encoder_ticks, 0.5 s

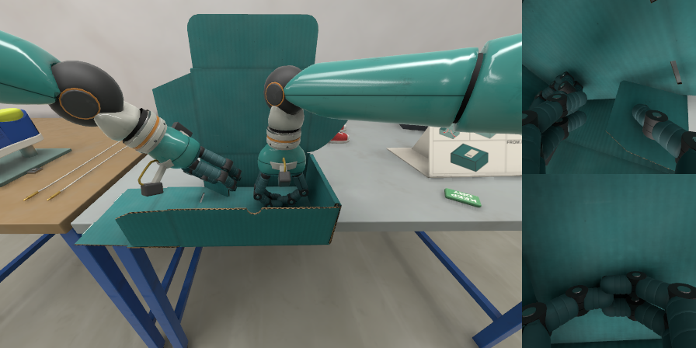R joints 71 20 -62 61 64 -84 -39, 525 -39 777, 1 1 -100, -1 100 1, 0, tips 0 -5 125, 12 1 125, -12 1 126. L joints 79 56 -93 98 74 -22 -53, 528 81 843, 37 -55 -75, 56 78 -29, 47, tips 0 33 145, 12 -30 147, -12 -31 147. Torso joints 482. Base. Head 0 32. Camera 195 0 1060, 85 0 -52, 0 -100 0
2857,2273,1344,2742,2773,1096,1604,0,0,-5,125,12,1,125,-12,1,126,2952,2687,995,3164,2889,1795,1447,47,0,33,145,12,-30,147,-12,-31,147,482,0,0,2048,2048,2407

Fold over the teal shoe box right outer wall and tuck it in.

2852,2263,1338,2709,2768,1111,1588,0,0,-2,126,12,0,128,-12,-1,128,2954,2688,1002,3168,2837,1766,1490,46,0,32,145,12,-32,146,-12,-31,147,480,0,0,2048,2048,2407
